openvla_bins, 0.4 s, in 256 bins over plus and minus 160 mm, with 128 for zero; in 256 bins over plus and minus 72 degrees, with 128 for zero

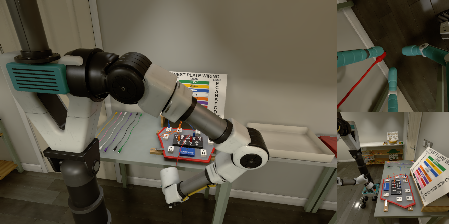R 20 459 995, 4 63 78, -91 35 -23, 35, tips 0 -24 199, 21 12 199, -21 12 199. Base. Camera 1549, 2 -89 -46

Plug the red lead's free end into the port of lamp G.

131 121 145 128 128 129 52 128 128 128 128 128 128 128 128 128 128 128 128
